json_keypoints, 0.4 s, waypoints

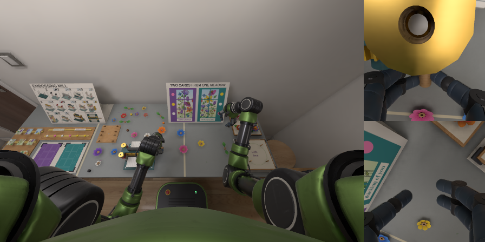R 526 -287 131, 0 0 -100, -76 -65 0, 31, tips 0 -25 145, 12 24 147, -12 23 146. L 373 131 59, 1 -2 -100, 100 1 1, 11, tips 0 15 144, 12 -13 146, -12 -12 145. Base. Head 0 57. Camera 103 -9 801, 54 0 -84, 0 -100 -1
{"right": {"points": [525.8, -287.0, 251.1, 545.6, -270.2, 131.1, 506.4, -303.4, 131.0], "thumb": [0.0, -24.8, 145.1], "index": [11.5, 23.7, 146.5], "middle": [-11.5, 23.5, 146.4]}, "left": {"points": [372.7, 134.0, 178.5, 388.8, 131.2, 58.6, 358.0, 130.9, 58.4], "thumb": [0.0, 15.4, 143.8], "index": [11.5, -13.1, 146.2], "middle": [-11.5, -11.8, 145.3]}, "base": [0.0, 0.0, 0.000], "head": [0.000, 1.000]}

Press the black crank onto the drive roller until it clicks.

{"right": {"points": [525.5, -284.3, 252.0, 545.3, -268.0, 132.0, 506.2, -301.1, 132.0], "thumb": [0.0, -24.9, 145.0], "index": [11.5, 24.3, 146.5], "middle": [-11.5, 24.2, 146.3]}, "left": {"points": [371.1, 130.6, 177.0, 381.1, 130.3, 57.0, 361.1, 130.1, 57.0], "thumb": [0.0, -13.6, 127.7], "index": [11.5, 11.9, 133.2], "middle": [-11.5, 10.0, 134.3]}, "base": [0.0, 0.3, 0.001]}
